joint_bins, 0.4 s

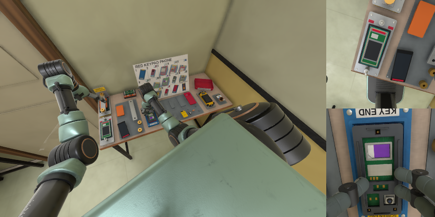R joints 20 -4 83 -4 -103 -75, 528 -211 51, 0 0 -100, 25 97 0, 30, tips 0 -23 144, 12 25 145, -12 24 145. L joints 52 -18 63 -12 -116 99, 626 89 244, 0 0 -100, 0 -100 0, 126, tips 0 75 145, 12 -74 147, -12 -74 147. Torso joints 823. Base. Head -35 55. Camera 114 -42 735, 46 -32 -82, -57 -82 0

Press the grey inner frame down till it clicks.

128 128 128 128 128 128 67 128 119 131 128 134 130 128 134 130 128 128 128 128 128 128 255 128 128 128 128 128 128 128 128 128 128 128 128 128 128 128
